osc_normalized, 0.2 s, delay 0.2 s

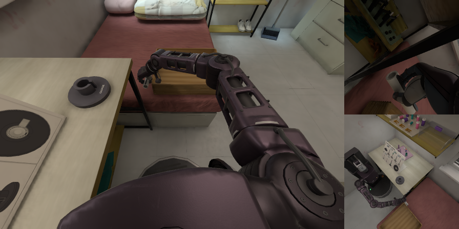R 625 29 584, 27 -7 -96, 26 97 0, 21, tips 13 22 104, 19 55 105, 5 57 105, -8 34 48, -18 34 43. Base. Camera 117 -15 1061, 49 -10 -87, -20 -98 0

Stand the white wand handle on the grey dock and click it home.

[-0.003, -0.019, 0.036, 0.015, 0.035, -0.042, 0.85, 0.000, 0.000, 0.000, 0.000, 0.000, 0.000, 0.000, 0.000, 0.000, 0.000, 0.000, 0.000, 0.000, 0.000, 0.000, 0.000, 0.000, 0.000]
